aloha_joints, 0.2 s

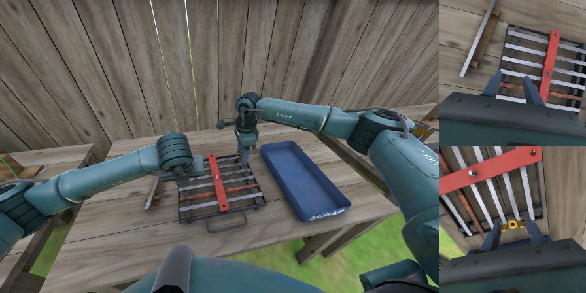R joints 83 38 -87 85 -95 89 -39, 522 -199 109, 0 0 -100, 100 -6 0, 51. L joints 68 19 -76 112 -133 101 82, 445 17 126, 42 -1 -91, -2 -100 0, 46. Torso joints 385. Base. Head -13 40. Camera 112 -19 522, 75 -17 -64, -22 -98 0
[1.182, 0.330, -1.326, 1.950, -2.321, 1.761, 1.425, 0.42, 1.444, 0.666, -1.516, 1.491, -1.666, 1.545, -0.686, 0.46, 0.385, 0.000, 0.000, 0.000, -0.220, 0.700]

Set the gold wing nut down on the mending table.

[1.243, 0.149, -1.412, 1.792, -2.309, 1.723, 1.499, 0.42, 1.445, 0.712, -1.514, 1.395, -1.659, 1.535, -0.871, 0.38, 0.385, 0.000, 0.000, 0.000, -0.220, 0.700]
